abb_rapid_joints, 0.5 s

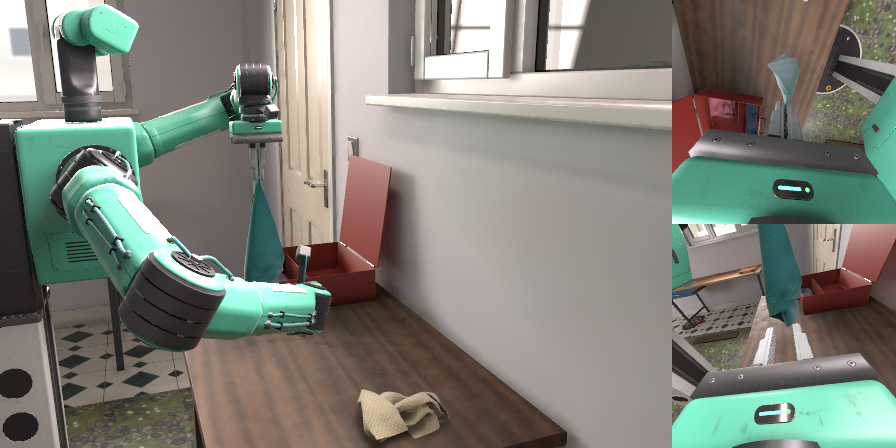R joints 49 75 -81 121 164 -41 -110, 406 -179 199, 0 99 -16, 100 0 0, 26. L joints 106 20 -77 115 111 -99 8, 407 3 415, 0 -1 -100, -100 0 0, 2. Torso joints 686. Base. Camera 130 -1332 618, 32 92 -23, 94 -33 -2
T_ROB_R: MoveAbsJ [49.4,75.5,-80.7,121.0,164.0,-40.5,-110.1], vmax, fine, tool0;
T_ROB_R: g_MoveTo 25.8;
T_ROB_L: MoveAbsJ [105.8,20.1,-77.1,114.7,111.4,-99.1,8.1], vmax, fine, tool0;
T_ROB_L: g_MoveTo 2.0;
Set_torso [685.7];
Set_base [0.0,0.0,0.0];

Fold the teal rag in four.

T_ROB_L: g_MoveTo 0.5;
Set_base [-0.1,0.2,0.0];
